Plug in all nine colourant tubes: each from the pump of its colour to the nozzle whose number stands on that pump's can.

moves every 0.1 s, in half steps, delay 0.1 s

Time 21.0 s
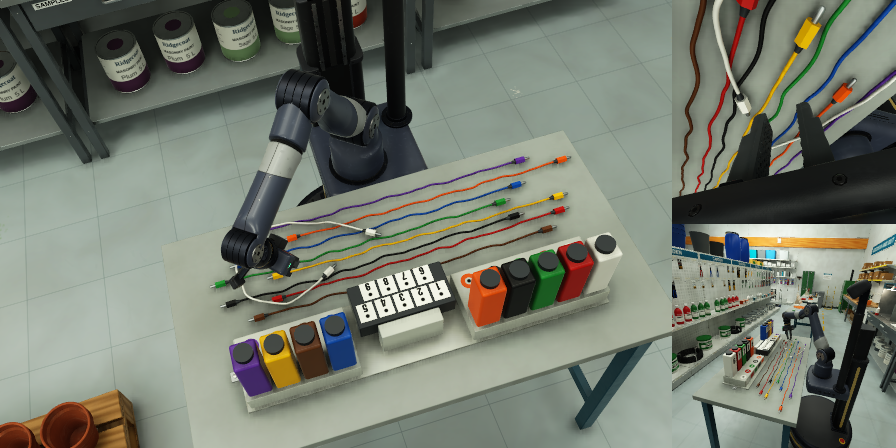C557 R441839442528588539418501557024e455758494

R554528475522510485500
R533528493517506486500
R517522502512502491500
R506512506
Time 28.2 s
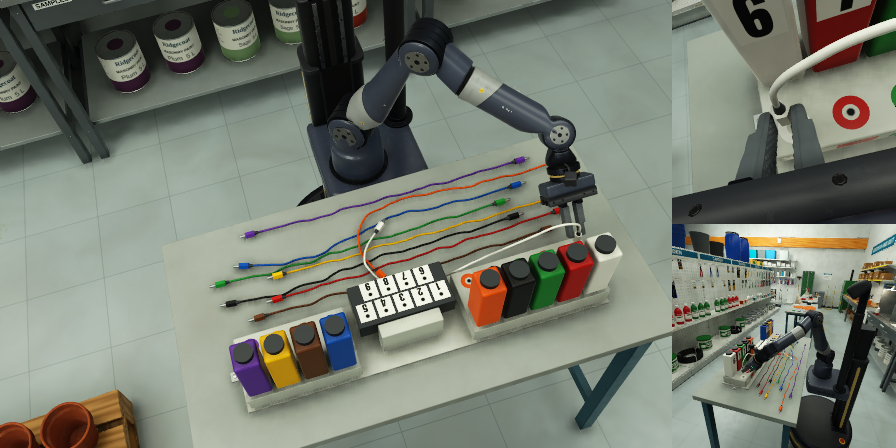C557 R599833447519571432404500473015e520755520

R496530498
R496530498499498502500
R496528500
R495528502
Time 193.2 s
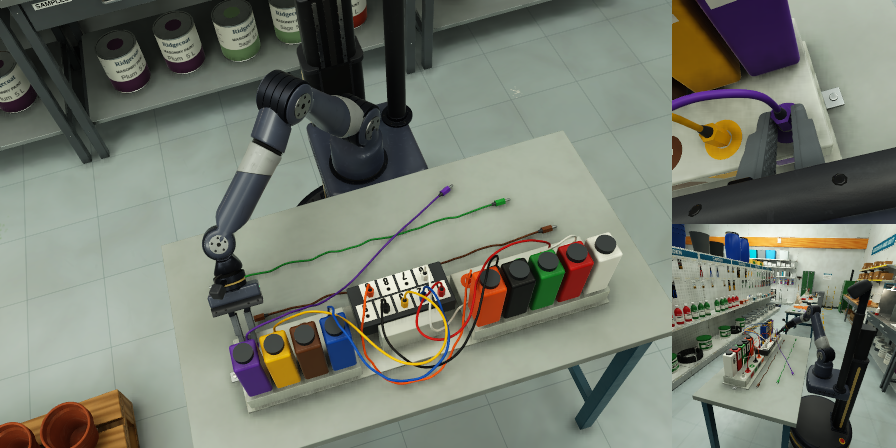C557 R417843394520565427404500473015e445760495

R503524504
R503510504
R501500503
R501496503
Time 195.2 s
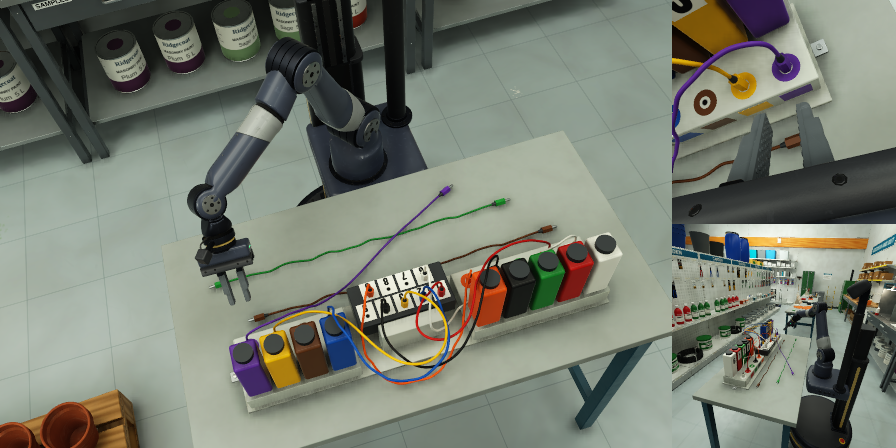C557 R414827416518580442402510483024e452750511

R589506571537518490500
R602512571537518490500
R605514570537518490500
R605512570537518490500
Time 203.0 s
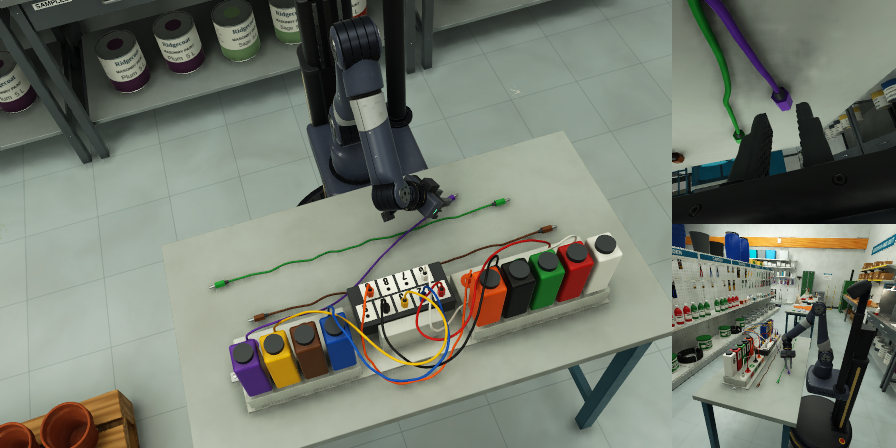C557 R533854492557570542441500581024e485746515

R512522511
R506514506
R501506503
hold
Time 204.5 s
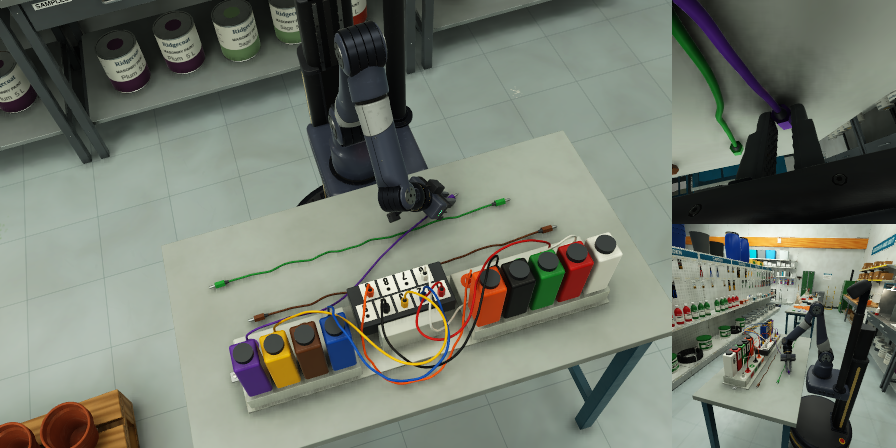C557 R535856493557570542441500581015e486746513

R490432481489492503500
R489416467478486506500
R488408455469480511500
R488402446463474514500
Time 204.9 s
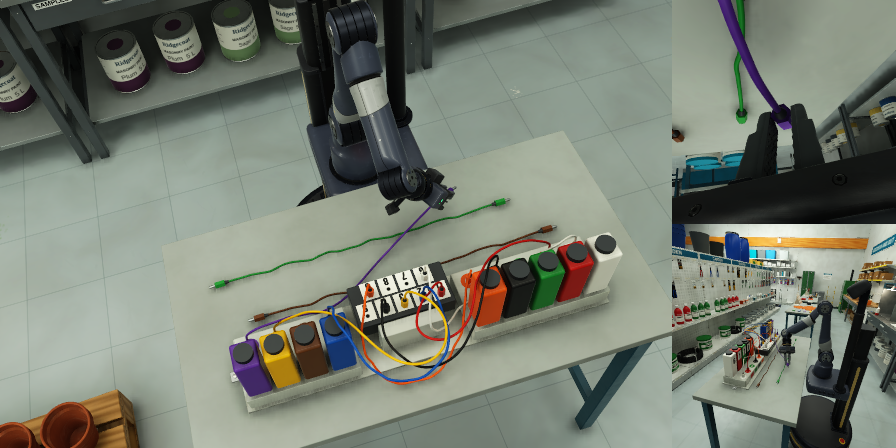C557 R532838486550579535433509574015e481742530

R488402441458472514500
R488402439456472515500
R489400437456472515500
R490400433456470515500
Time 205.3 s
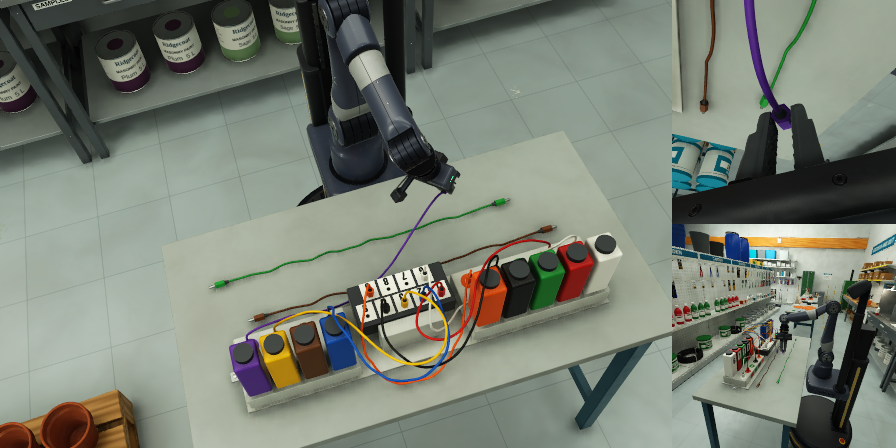C557 R530817473534593516418521553015e478741539

R490402431455470516500
R487406423455470516500
R486410417456472515500
R485414410456472515500
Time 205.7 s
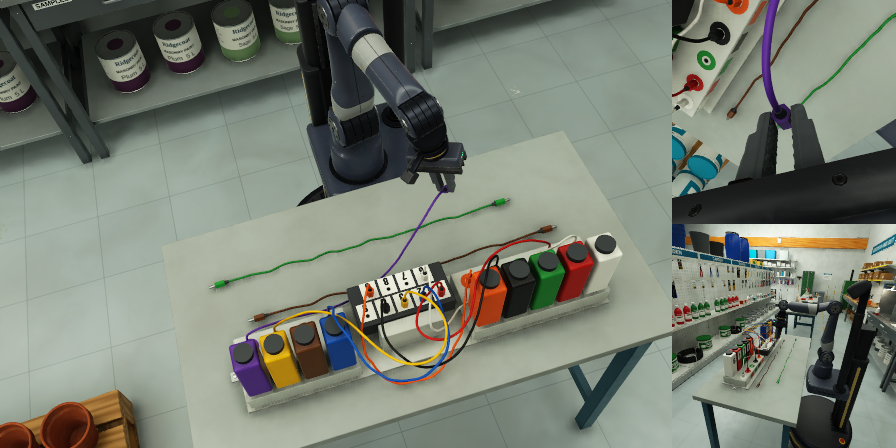C557 R527796457522597490406524525015e478741539

R484416407453470516500
R486416404453470516500
R487416407456472515500
R487416407455472516500
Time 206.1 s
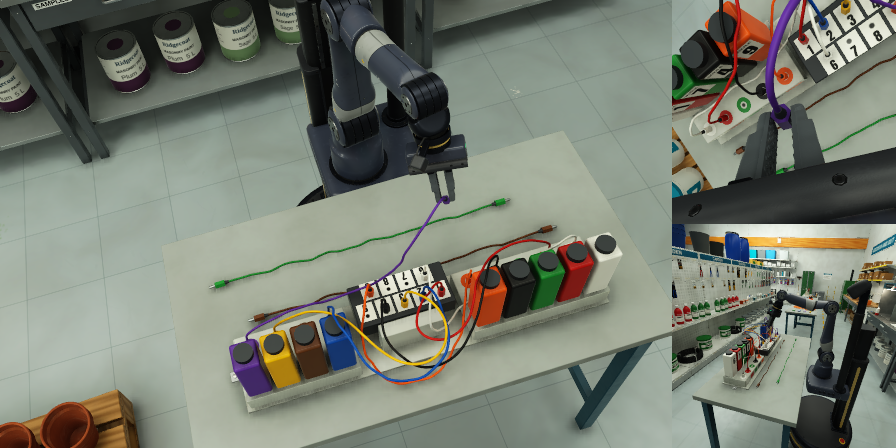C557 R524777436517591462401516496015e480742533

R486420408456472515500
R481434405459476512500
R474460404467482510500
R466494402481488506500
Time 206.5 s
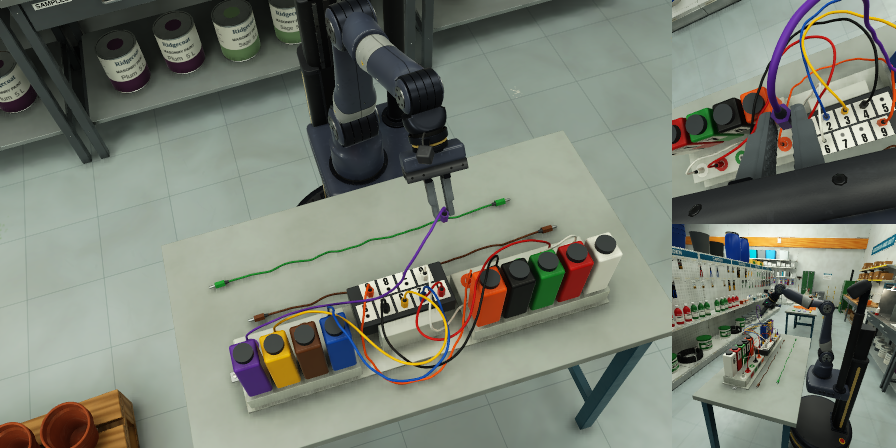C557 R521764419517580442403504477015e482742528

R457522402490494501500
R450546407
R447560421499500502500
R443578442502500501500
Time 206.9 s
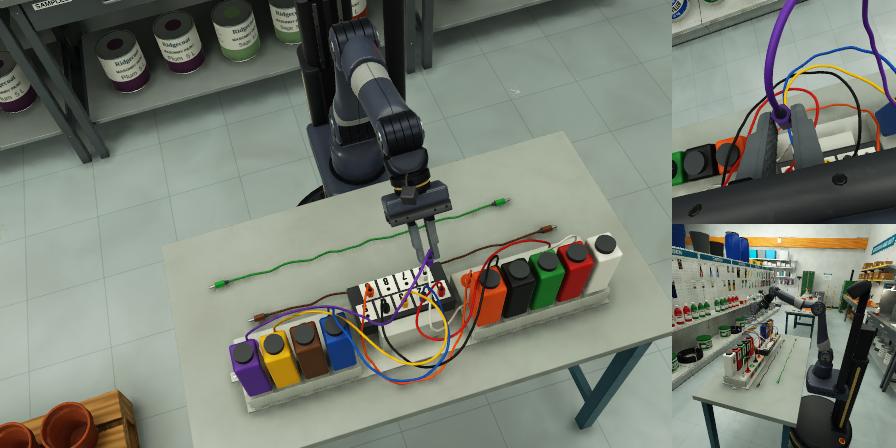C557 R512770398518576438404500473015e483745516

R441590466504500500500
R439590492504496500500
R437582511502488501500
R430566537496476498500
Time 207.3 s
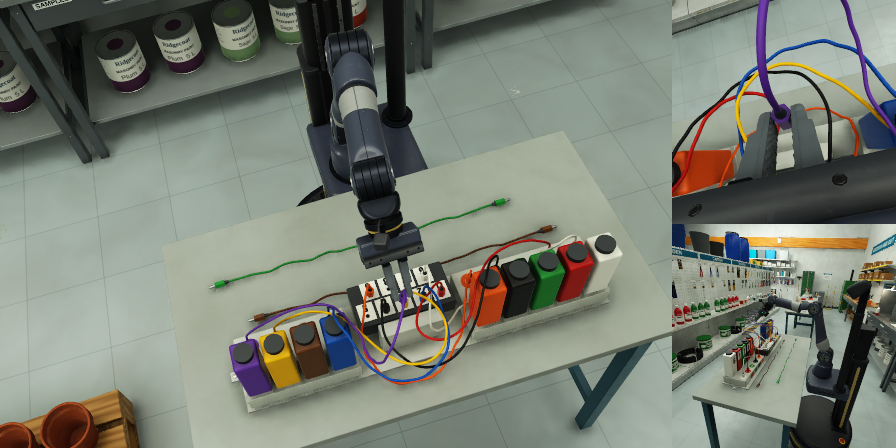C557 R498791392520578440405501469015e479747511

R426548558493464496500
R424536573489458494500
R428540575489458494500
R446554562493468496500
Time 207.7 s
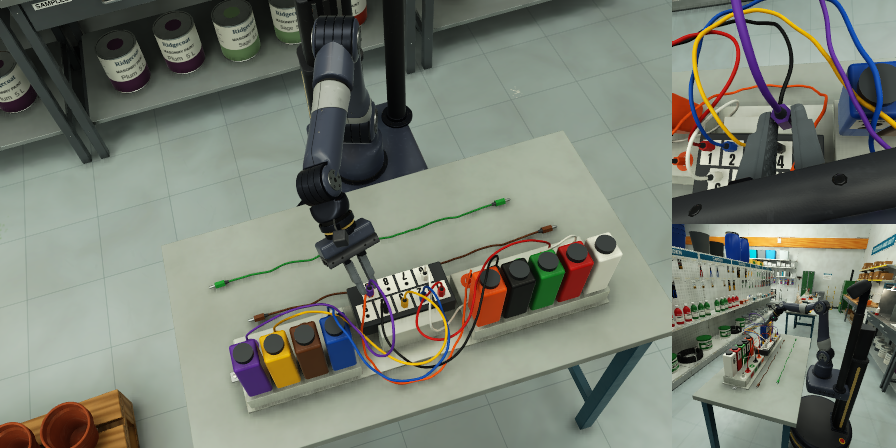C557 R481801406540572443418501443015e473744520

R464572542496478498500
R486578517498488499500
R505574496
R519558481
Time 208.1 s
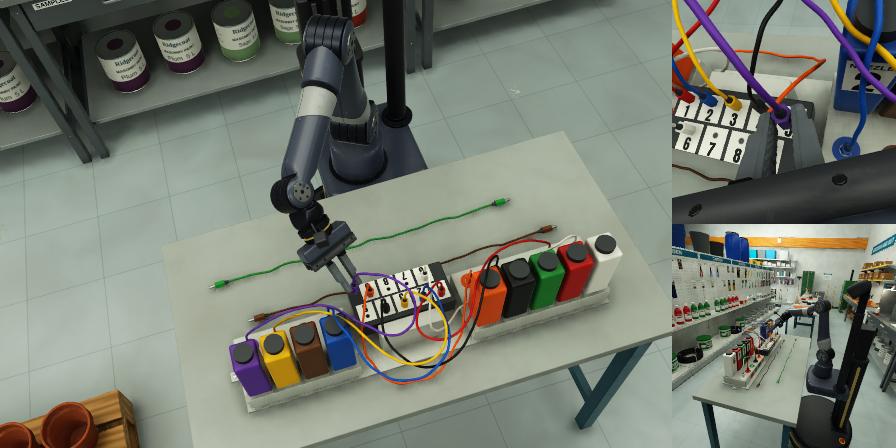C557 R478817410547570447424501435015e470745517

R523538474
R519520478
R514510487
hold
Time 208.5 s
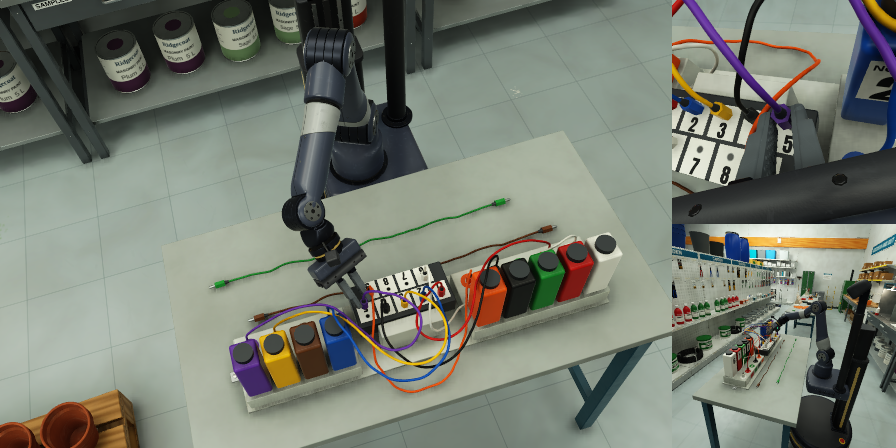C557 R482823406546571447424501435015e470746512

R501500498
hold
hold
R501510503499500502500
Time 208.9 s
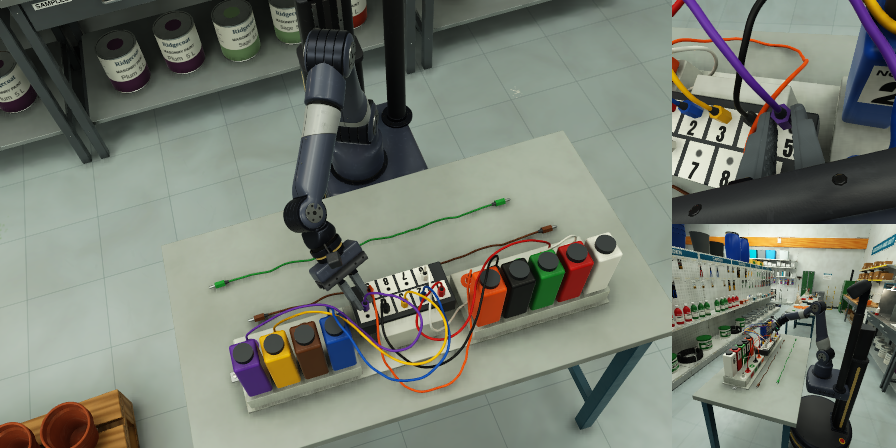C557 R482823406546571447424501435015e470747512

R501522503
R502530501
R502530501
R502524501
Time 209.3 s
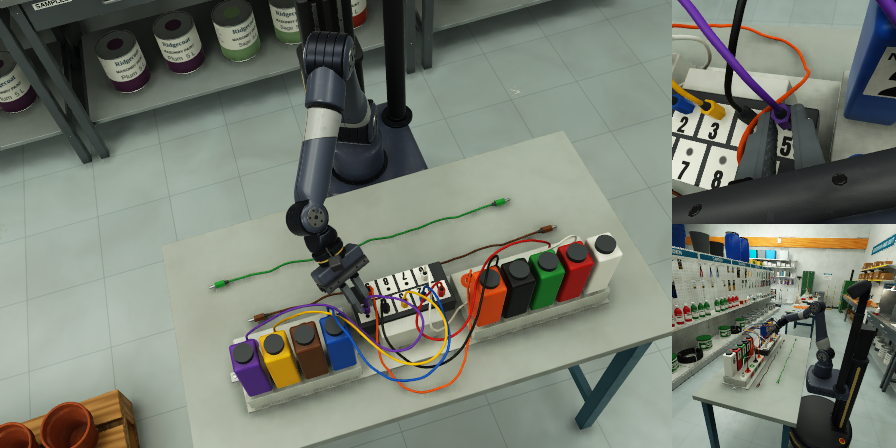C557 R482828406546571446424500435015e470747510

R501516503
hold
hold
hold
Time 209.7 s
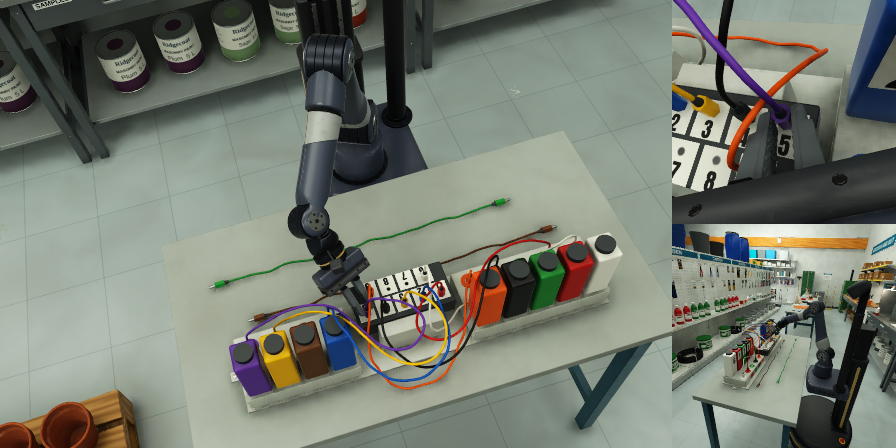C557 R482831406546570446424499435015e470748509

R499510502
R501518503
R500528504
R500540504
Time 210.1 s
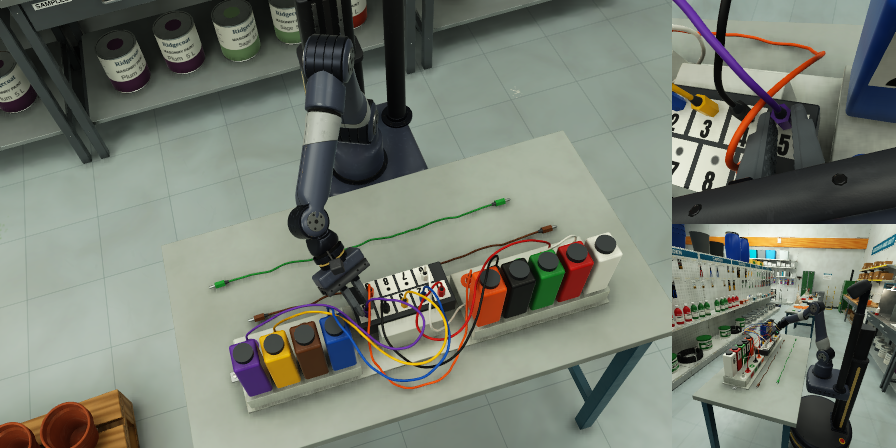C557 R482832406546570445424499435015e470748508

R501542507504500502500
R501550507
R502550505
hold
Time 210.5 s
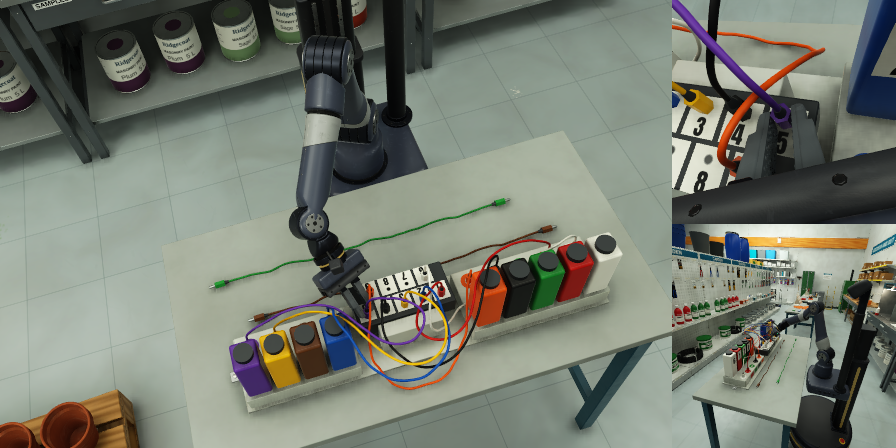C557 R482834406547567443424498435015e469748507

R500528504
R501516503
R501506503
R502496501
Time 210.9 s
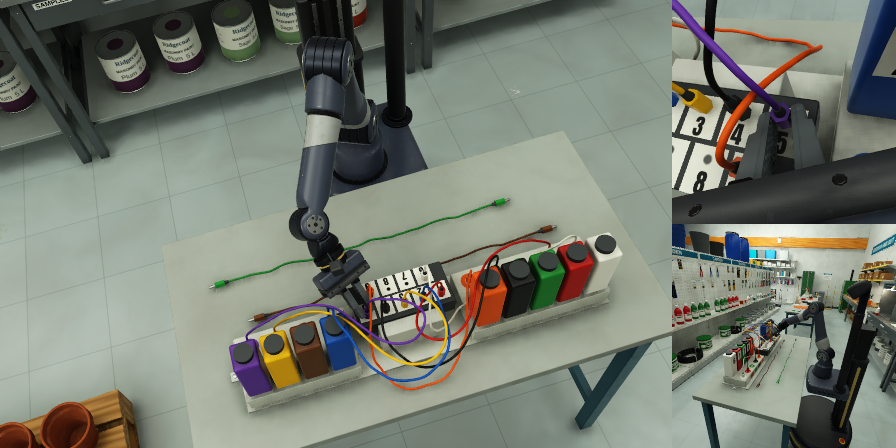C557 R482834406546569445424499435015e469748508

hold
R499494502
hold
hold
R499498502
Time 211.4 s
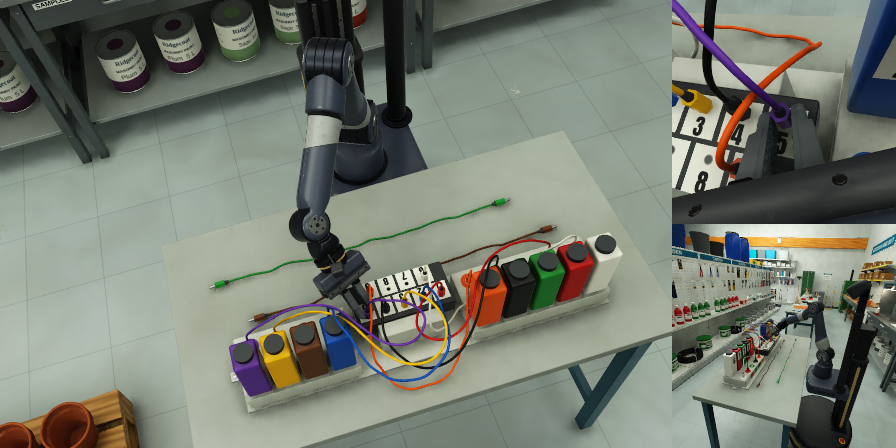C557 R482834406545571446424499435015e470748507

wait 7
R499498502500500500510
R499498502500500500509
hold
hold
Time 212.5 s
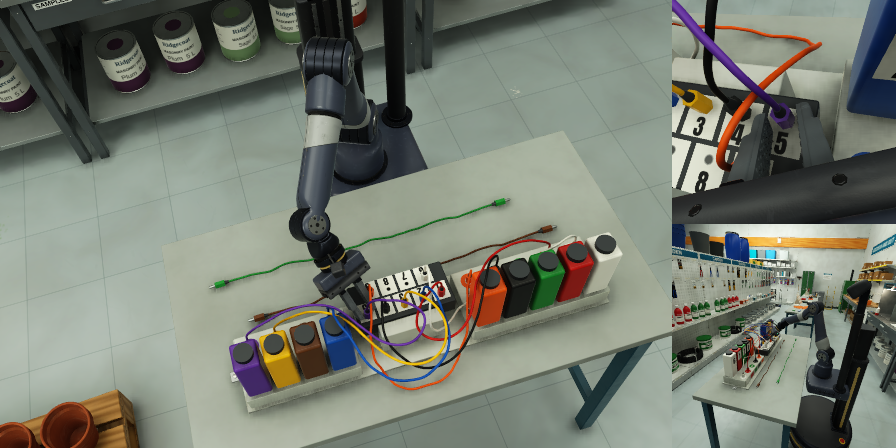C557 R482834406545571446424499435024e470748507

hold
R496492507
R491482513
R482470524501498503500
R477466535502494508500
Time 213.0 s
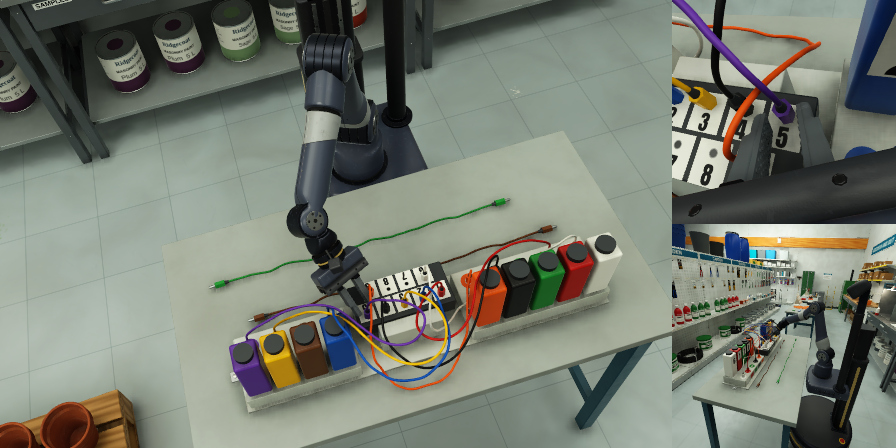C557 R480831409545571446424499435024e470747511

R474466543502488517500
R476472548506484526500
R478478554509480534500
R479484552508474541500
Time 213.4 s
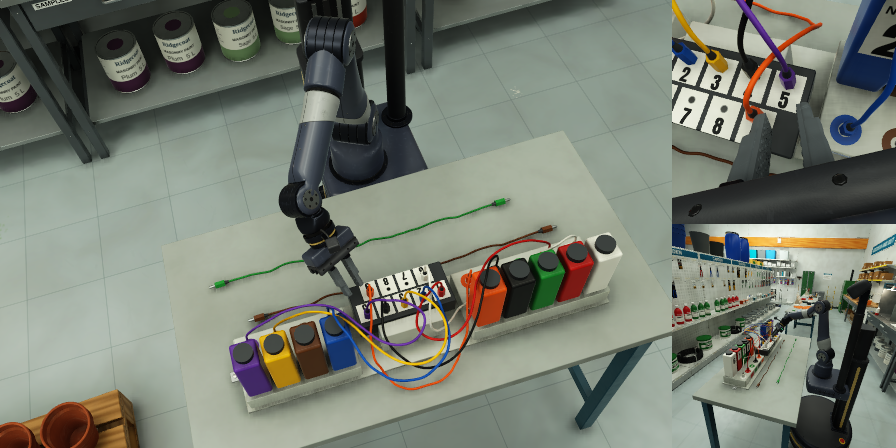C557 R475824419537581454433488426024e471744521

R473492547508472543500
R465500536510474544500
R455510521510474544500
R447520510510472544500
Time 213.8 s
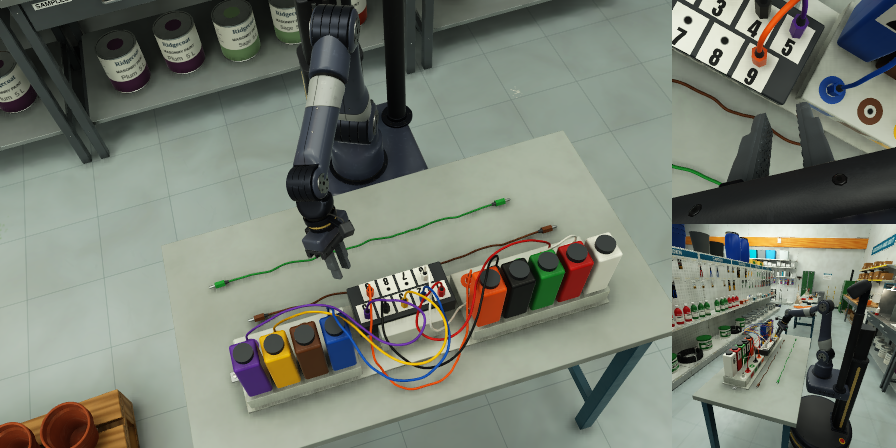C557 R469824427519591464453476415024e473743525

R441524504510472544500
R438524501510472544500
R439524499510474544500
R439524499510474544500
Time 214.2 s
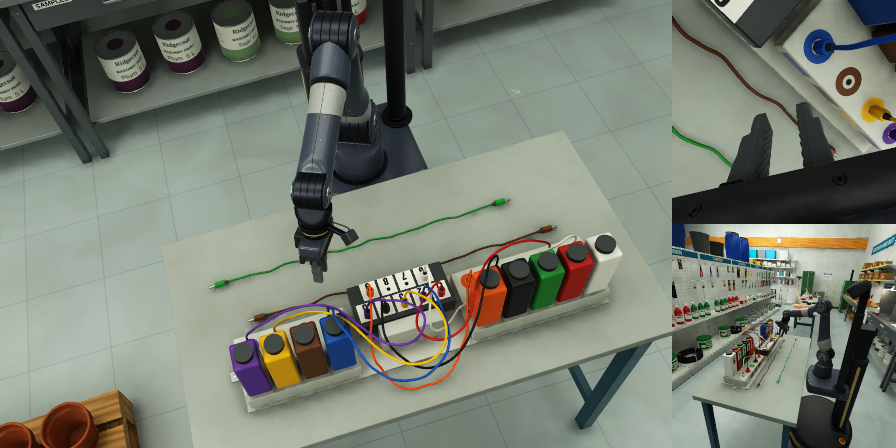C557 R456829427494596473481472406024e473744521

R439524499508472543500
R440522497508472543500
R440522497508474543500
R445524497508474543500
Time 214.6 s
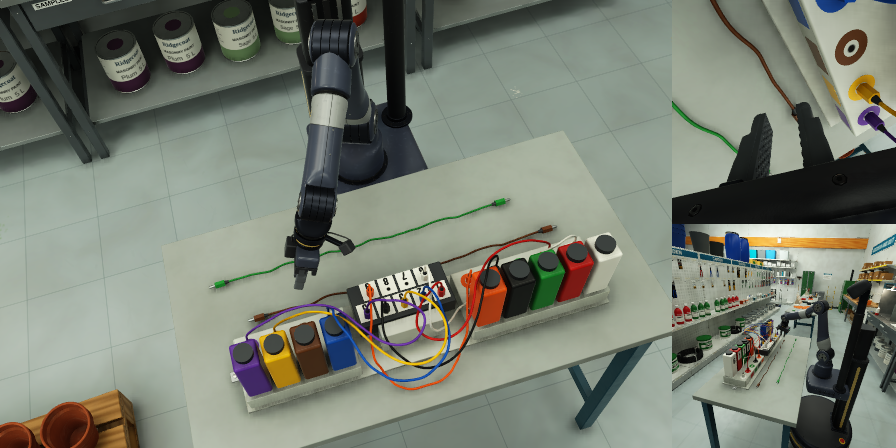C557 R441835426465590475513478403024e473745515

R452526497508474543500
R459530496509476541500
R472534494509476539500
R479534493507478533500
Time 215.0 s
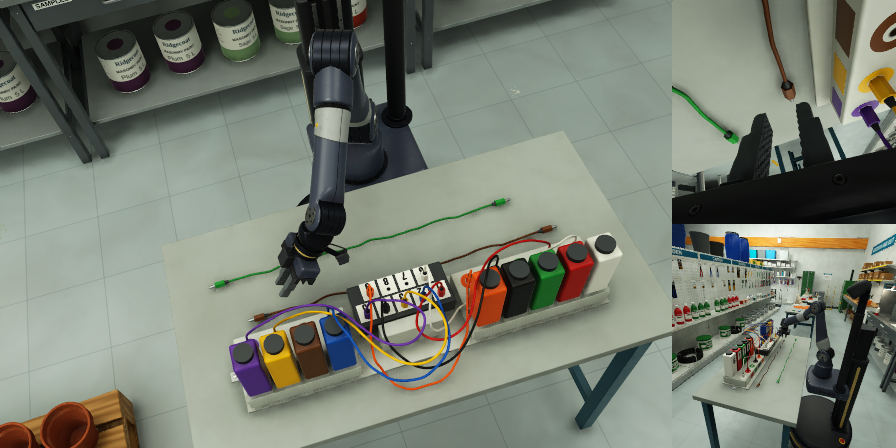C557 R432841425446580473533491406024e473747511

R487524495505484525500
R492516498503492515500
R496506500501496507500
hold
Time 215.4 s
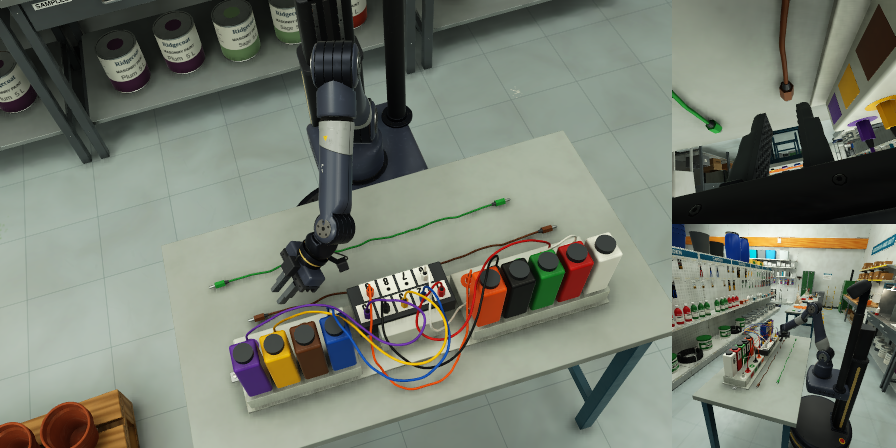C557 R430846424436571470543500410024e473749505

R499498502
hold
R497500501
R492506498500502500500
R482514490500504500500
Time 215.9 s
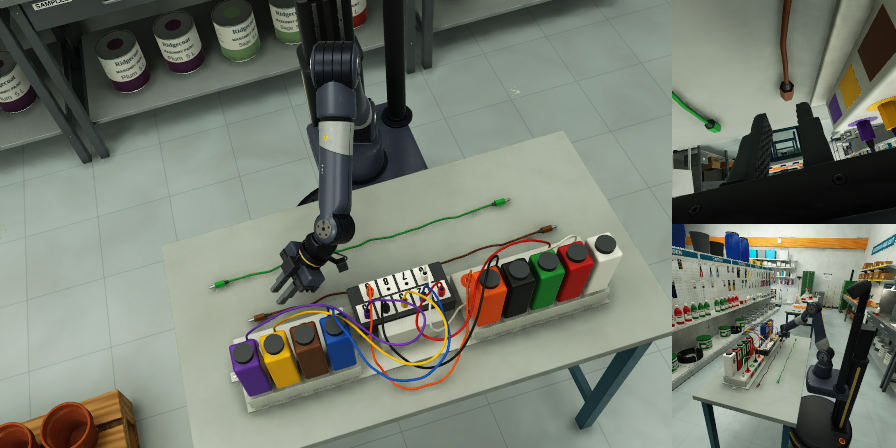C557 R429846424436571469543500410024e473749505

R470522484500506500500
R463530480500508500500
R463532480500508500500
R468530483
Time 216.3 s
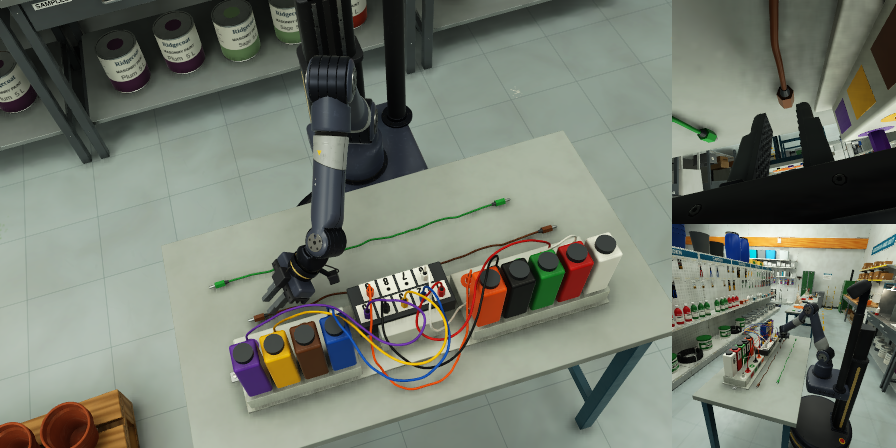C557 R422852420435571473538500408024e470754496

R476526489500502500500
R482522495
R490516497
R494510499
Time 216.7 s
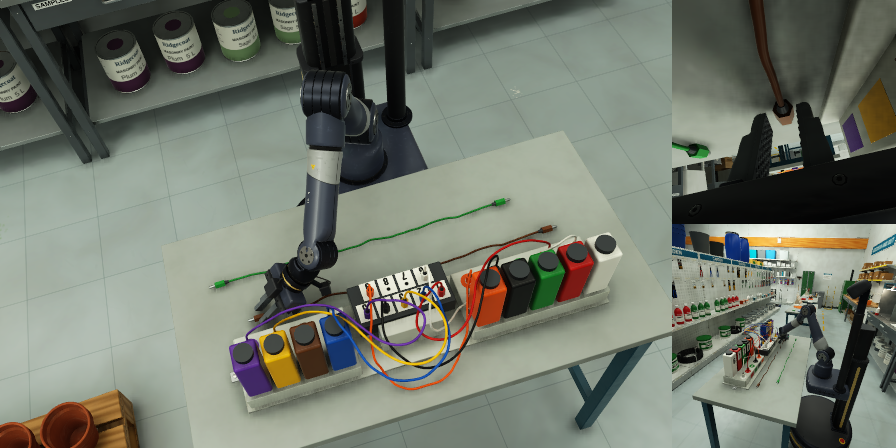C557 R418857418434571474537500407024e467757492

hold
hold
R502498501500500500476
hold
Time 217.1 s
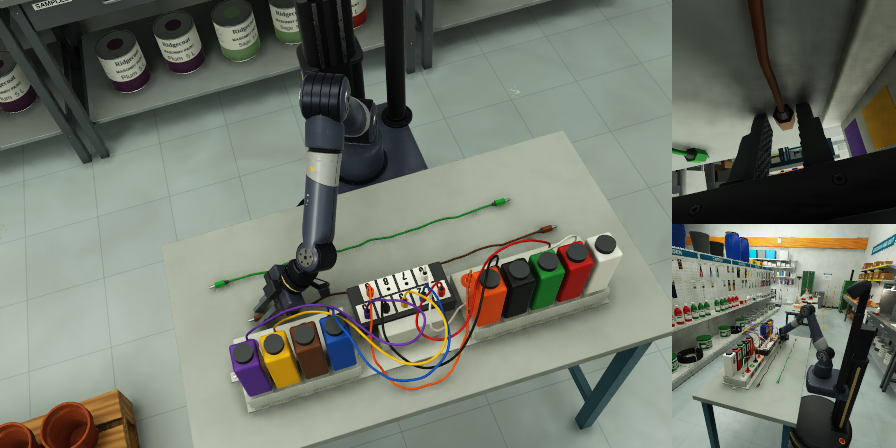C557 R418858418434571474537500407024e467757491

hold
hold
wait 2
R501490503
R504476502498500499500
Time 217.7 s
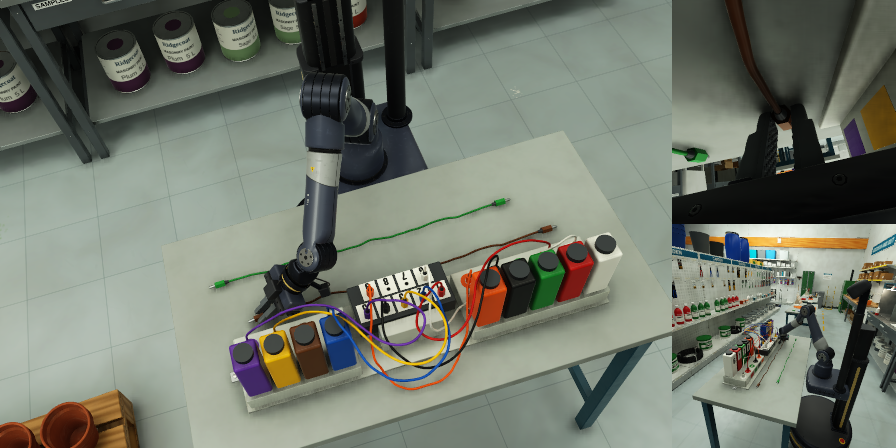C557 R418858418434571474537501407015e467757491

R507460504497504496500
R511448506495508493500
R513448505492514485500
R516452504488520475500
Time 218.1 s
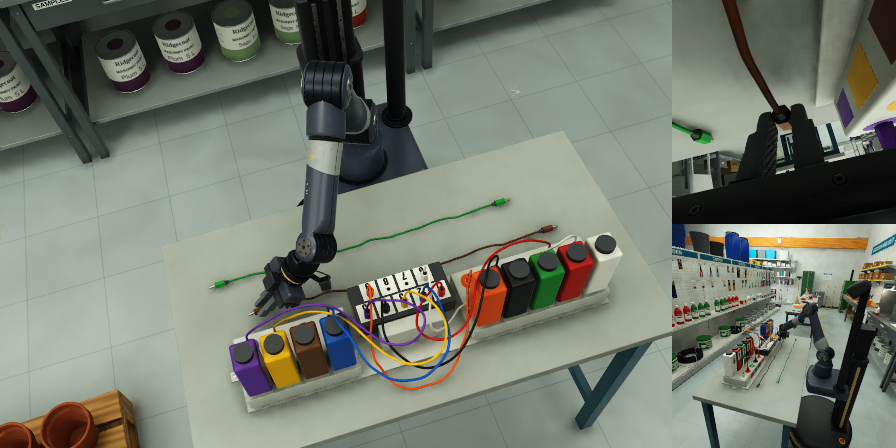C557 R420848419437574475532495405015e469753498

R515460506484526466500
R515466506481530463500
R516468504481532463500
R517468502481532463500
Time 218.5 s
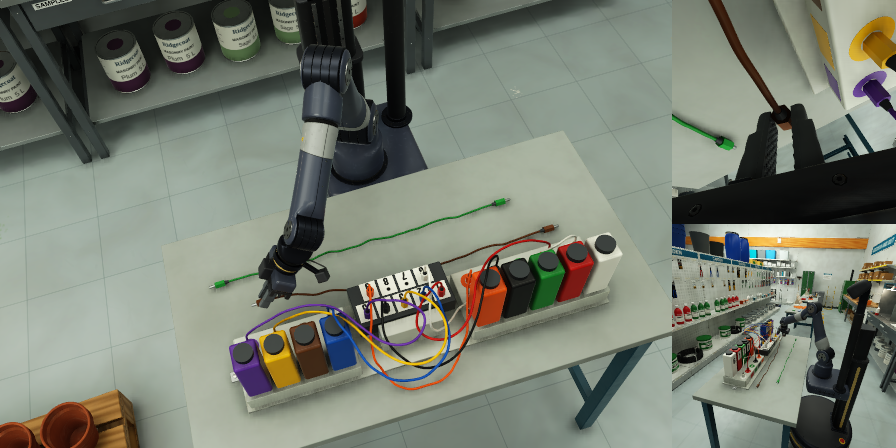C557 R424840419453585476507477403015e468749505

R517468502482532461500
R517468502481532463500
R518468501480532462500
R518466501480532462500
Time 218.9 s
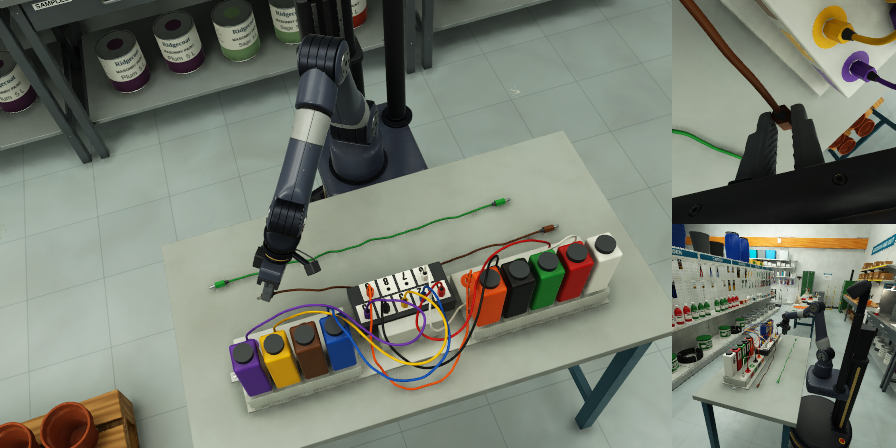C557 R427834420471592473479467408015e467748509

R520470502481532463500
R523472503481532463500
R529476505481530463500
R534478505481530463500
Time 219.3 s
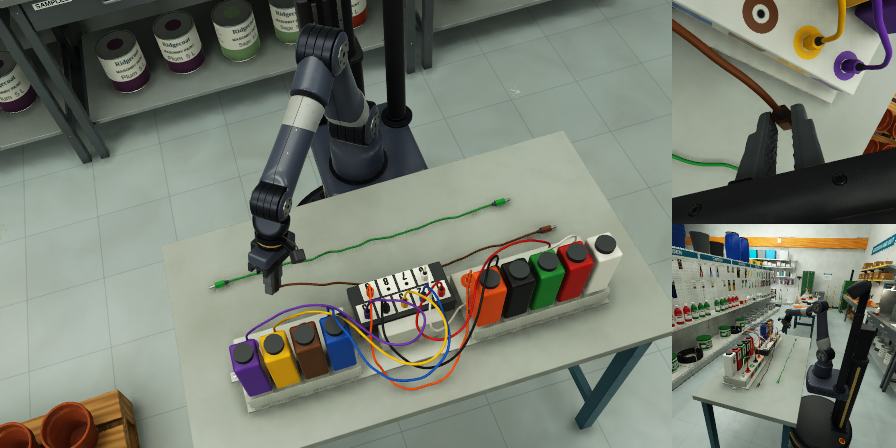C557 R433827420492593463445465424015e466746516

R535482503481532463500
R533484502481532463500
R530490496482530461500
R525496488480530462500
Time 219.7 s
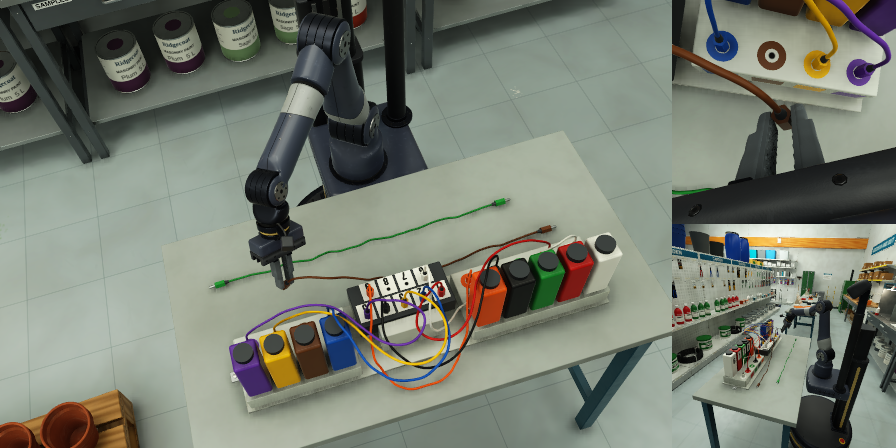C557 R440823420508587451421475444015e467744521

R519504478480532462500
R516510470481530463500
R514518462485526469500
R512522457486522475500
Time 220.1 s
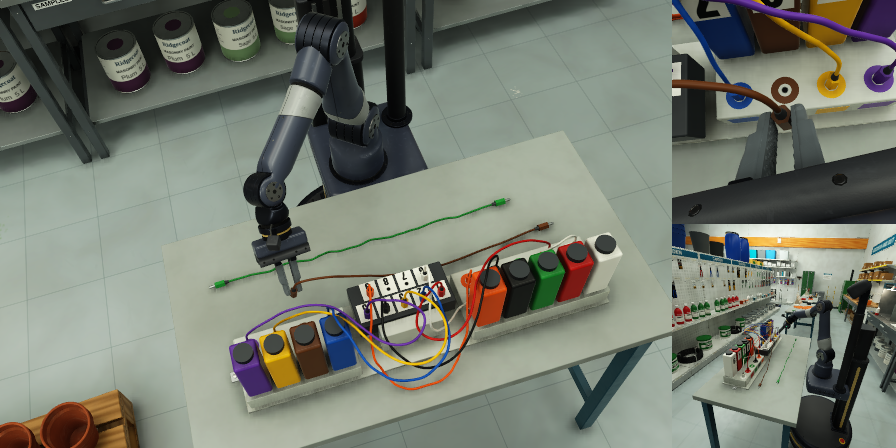C557 R444826413517576437406493466015e466745519

R513526455491514484500
R512526457494508490500
R510520465
R508514477
